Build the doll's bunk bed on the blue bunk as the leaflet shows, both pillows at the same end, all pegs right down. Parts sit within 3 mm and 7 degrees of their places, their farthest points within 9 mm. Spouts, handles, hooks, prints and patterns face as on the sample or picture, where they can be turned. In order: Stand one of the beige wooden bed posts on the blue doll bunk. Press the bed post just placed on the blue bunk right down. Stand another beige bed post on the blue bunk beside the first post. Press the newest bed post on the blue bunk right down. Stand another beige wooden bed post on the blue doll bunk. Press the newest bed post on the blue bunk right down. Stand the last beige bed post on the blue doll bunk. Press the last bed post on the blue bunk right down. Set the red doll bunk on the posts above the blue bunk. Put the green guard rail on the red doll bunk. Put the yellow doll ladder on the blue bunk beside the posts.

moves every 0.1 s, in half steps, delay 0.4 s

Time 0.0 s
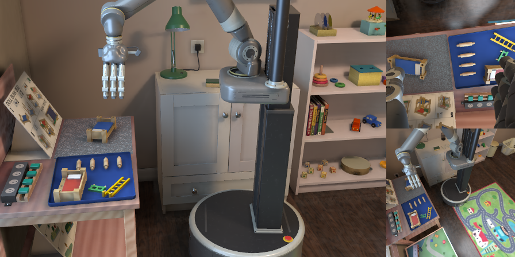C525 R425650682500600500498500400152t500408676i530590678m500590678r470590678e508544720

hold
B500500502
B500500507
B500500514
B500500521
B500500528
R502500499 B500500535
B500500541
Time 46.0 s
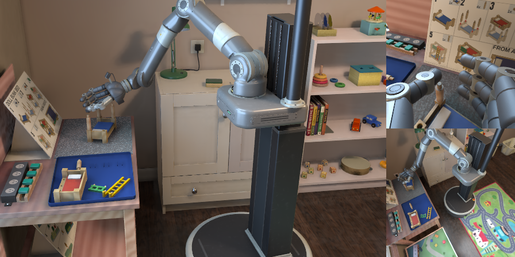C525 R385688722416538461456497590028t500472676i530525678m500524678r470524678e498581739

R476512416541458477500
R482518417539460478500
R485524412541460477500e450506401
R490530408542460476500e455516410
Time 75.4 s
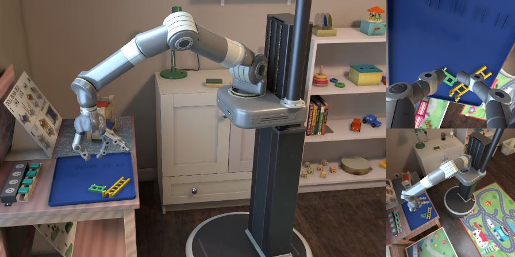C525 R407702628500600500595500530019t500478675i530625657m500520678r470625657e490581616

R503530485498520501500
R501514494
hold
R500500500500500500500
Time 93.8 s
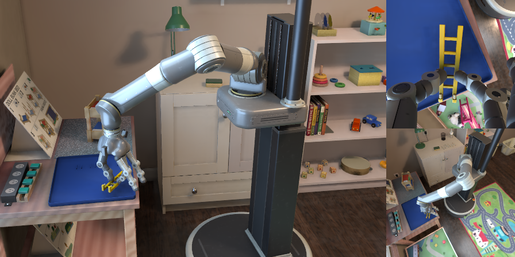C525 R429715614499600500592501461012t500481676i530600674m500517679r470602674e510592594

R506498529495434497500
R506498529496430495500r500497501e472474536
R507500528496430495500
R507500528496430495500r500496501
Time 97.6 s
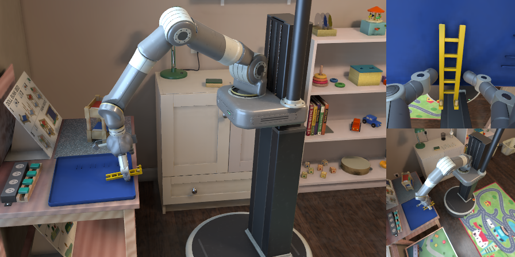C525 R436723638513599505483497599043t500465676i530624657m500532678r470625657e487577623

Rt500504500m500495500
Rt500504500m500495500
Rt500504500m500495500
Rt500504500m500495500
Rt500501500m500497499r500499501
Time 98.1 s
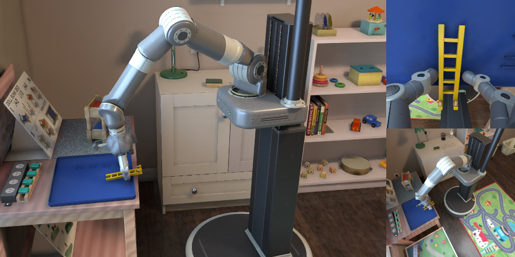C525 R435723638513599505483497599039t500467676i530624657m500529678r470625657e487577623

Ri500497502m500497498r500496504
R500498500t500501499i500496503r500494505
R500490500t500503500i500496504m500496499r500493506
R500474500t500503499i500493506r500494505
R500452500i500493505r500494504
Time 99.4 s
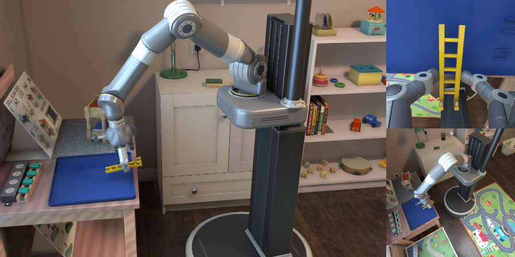C525 R436715638513599506483497599033t500470676i530615665m500526678r470613666e491572624

R502464588498508504500
R504468610498508504500
R503476624500510503500
R505482630501512504500
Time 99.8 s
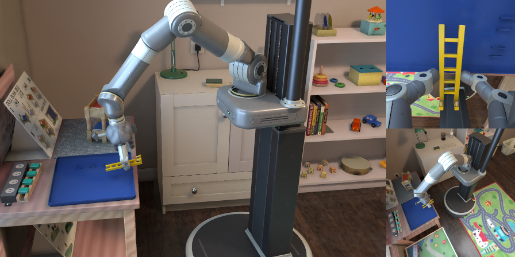C525 R436713641513599506484496599033t500470676i530613666m500526678r470613666e491570626

R504484631501512504500
R504486631501512504500
R502490632499510506500
R501492631499510506500
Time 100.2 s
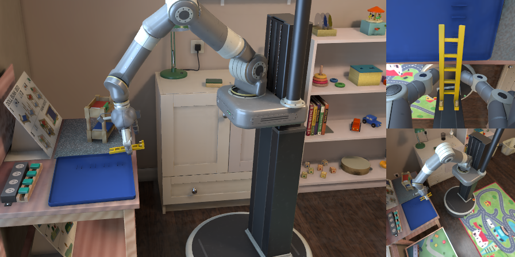C525 R436706664510599504491497600033t500470676i530613666m500526678r470613666e490563638

R498492631501512504500
R497492629501512504500
R493494627501510504500
R486494619501510504500
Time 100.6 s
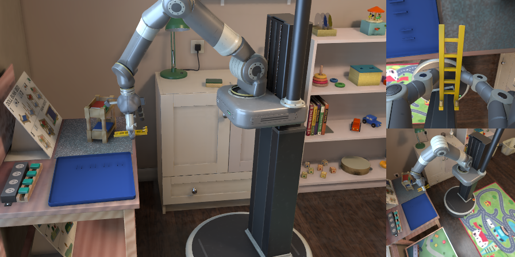C525 R437703693506600503499497600033t500470676i530613666m500526678r470613666e486560654

R481494603501508504500
R482496574501506504500
R486498543503504503500
R491500518
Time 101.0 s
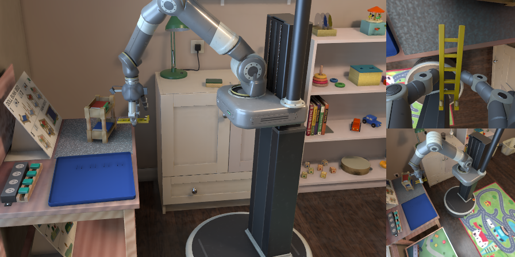C525 R437702721503600502508497600033t500470676i530613666m500526678r470613666e482562670

hold
hold
R500498500
hold
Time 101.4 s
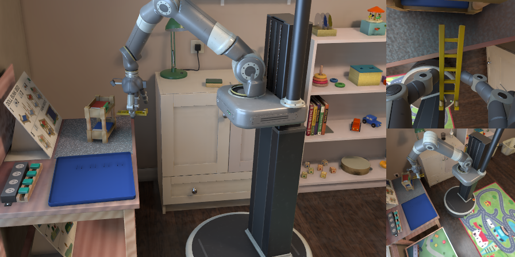C525 R433701738501600502513498599033t500470676i530613666m500526678r470613666e478565680

hold
R480500501
R460498502
R447498504501500504500
R445496506502500512500
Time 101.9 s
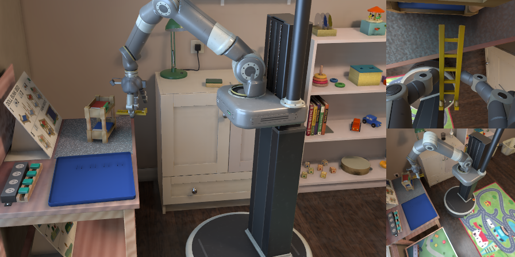C525 R433701739501600503513497599033t500470676i530613666m500526678r470613666e478566680

R463488502502500524500
R484482500503500536500
R497478500506500542500
R498480501506500542500
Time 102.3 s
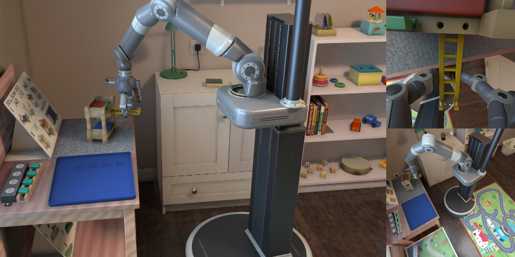C525 R423700740498600504513497599033t500470676i530613666m500526678r470613666e476569680

R500484503504500533500e557456557
R501488502502500522500e540472542
R500492497501500517500e534482542
R500492500501500517500e537484552
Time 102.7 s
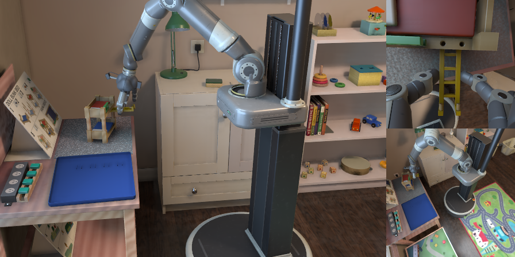C525 R419697740473596507514497599033t500470676i530613666m500526678r470613666e483561685

R500492503501500517500e545488564
R500490500501500514500e541490560
R500494497500500513500e526494535
R499494498502500512500e513498516
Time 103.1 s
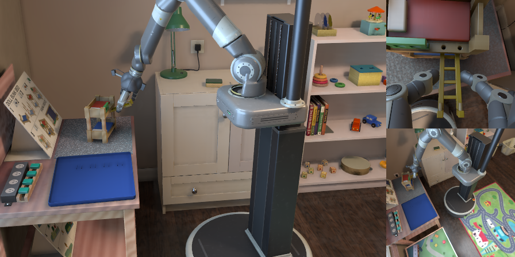C525 R418694740457590509514497599033t500470676i530613666m500526678r470613666e493554696

R500496500500500510500
R500494503502500512500
R498494501502500512500
R497494500502500512500
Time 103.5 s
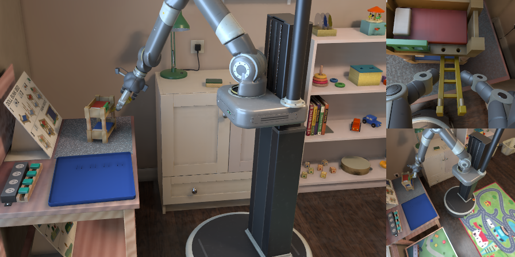C525 R418693740448585510514498599033t500470676i530613666m500526678r470613666e501551706

R500494500502500512500
R499492498502500522500
R494486499503500536500
R496484501506500542500
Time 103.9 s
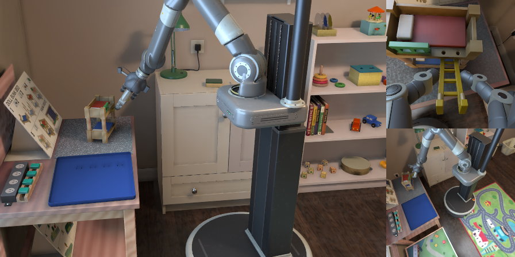C525 R418692740441580511515498599033t500470676i530613666m500526678r470613666e500551704

R497484503506500542500
R496482501505500545500
R496484501505500545500e469546538
R496488501505500537500e473546540
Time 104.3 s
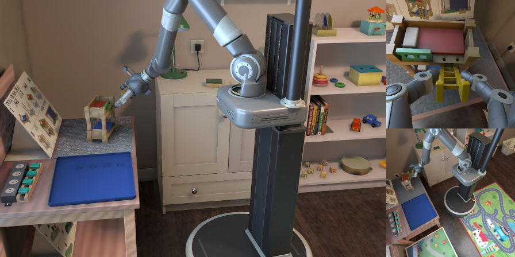C525 R417689740427567512515498599033t500470676i530613666m500526678r470613666e496553700

R497490500503500529500
R497494500501498517500
R499500498499498508500
hold
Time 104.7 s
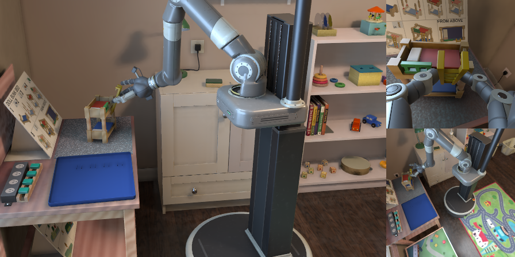C525 R415684741410541515516498599033t500470676i530613666m500526678r470613666e490560704

hold
hold
hold
R502508499500500490500t500504499m500494498
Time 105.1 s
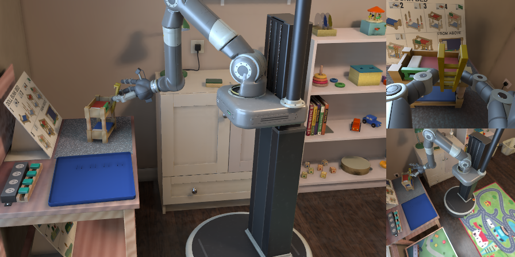C525 R415683741406530515515498599033t500470676i530613666m500526678r470613666e487566709

R503522497497500477500t500506499i500497502m500491498r500495503
R503544497495500463500i500494504r500492505e494480448
R500562500495500450500i500492505m500491498r500492505e479488424
R493566501496502454500i500492505r500492505e476500442
R487560503498502466500i500493504m500491497r500492505
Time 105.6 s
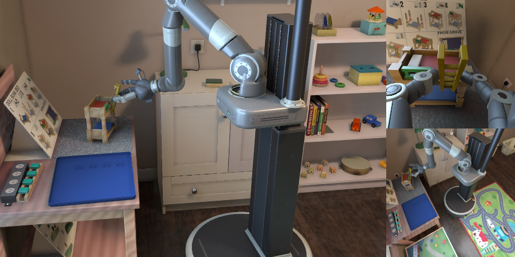C525 R415684741407533515515498599032t500470675i530613666m500526678r470613666e487565708

R484542505499502480500i500494503r500493504
R480520504500500490500i500495503
R483508498i500495502
R490502500
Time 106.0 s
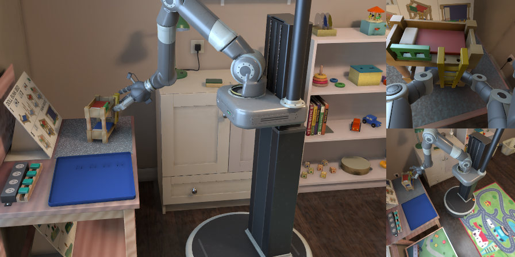C525 R415697740421560513514498599031t500470676i530606671m500525678r470605671e483564697

Ri500497501r500498501
R497498500i500497501
hold
hold
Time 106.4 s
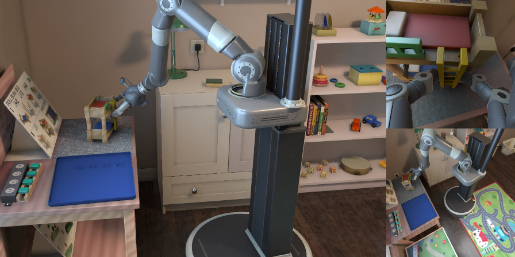C525 R411703741427568512514497599031t500470676i530600674m500525678r470598675e481567697

R500500500500500497500
R500500503499500493500
R498500501
R500502500
